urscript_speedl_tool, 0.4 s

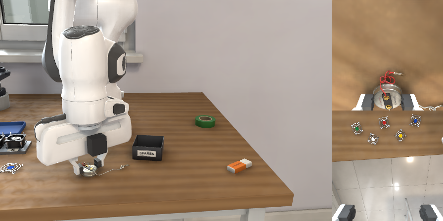R -432 55 474, 0 100 0, 100 0 7, 80. L -156 337 605, 0 100 0, 76 0 65, 33. Camera 356, 1 33 95, 100 -3 0

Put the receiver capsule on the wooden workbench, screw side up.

speedl(in_tool([0.000, 0.000, 0.000, 0.00, 0.00, 0.00]), a=5) # right
rq_move(0) # right
speedl(in_tool([0.000, 0.000, 0.000, 0.00, 0.00, 0.00]), a=5) # left
rq_move(66) # left
